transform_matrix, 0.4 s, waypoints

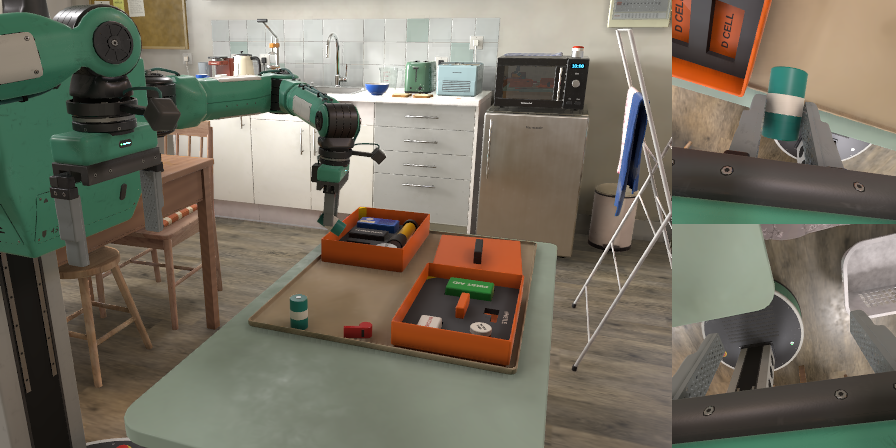R 431 -254 291, 0 0 -100, 0 -100 0, 110. L 422 379 127, -8 -1 -100, 19 -98 -1, 31. Base. Camera 895 -741 510, -36 88 -31, 93 38 0
right matrix: 1.000 0.000 -0.003 0.431 0.000 -1.000 0.000 -0.254 -0.003 0.000 -1.000 0.291; gripper: 0.110
left matrix: 0.979 0.186 -0.077 0.422 0.186 -0.982 -0.006 0.379 -0.077 -0.008 -0.997 0.127; gripper: 0.031
base: 0.000 0.000 0.000

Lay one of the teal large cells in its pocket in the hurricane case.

right matrix: 1.000 0.000 -0.002 0.431 0.000 -1.000 -0.001 -0.254 -0.002 0.001 -1.000 0.291
left matrix: 0.933 0.087 0.350 0.423 0.077 -0.996 0.041 0.486 0.352 -0.012 -0.936 0.110; gripper: 0.027
